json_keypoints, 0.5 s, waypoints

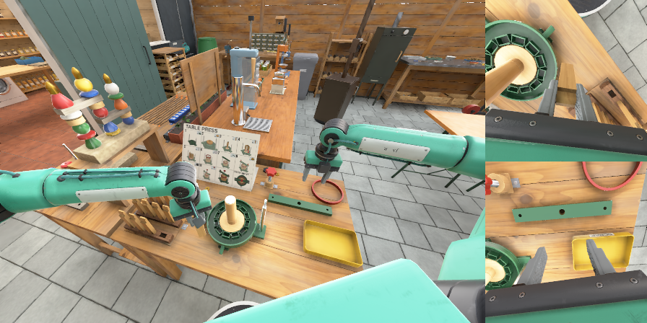R 482 -391 222, 0 0 -100, -41 -91 0, 60. L 437 63 180, 0 0 -100, -12 99 0, 26. Base. Camera 136 -21 695, 72 -17 -67, -23 -97 0
{"right": {"points": [481.8, -390.6, 341.6, 498.0, -354.0, 221.5, 465.3, -427.5, 221.7]}, "left": {"points": [436.4, 63.9, 299.7, 433.8, 86.0, 179.6, 439.5, 40.8, 179.8]}, "base": [0.0, 0.0, 0.000]}

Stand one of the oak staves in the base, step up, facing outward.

{"right": {"points": [481.8, -390.7, 341.5, 498.0, -354.1, 221.4, 465.3, -427.6, 221.6]}, "left": {"points": [423.0, -60.2, 290.8, 411.9, -47.6, 170.7, 435.9, -72.9, 170.9]}, "base": [0.1, -0.2, 0.000]}
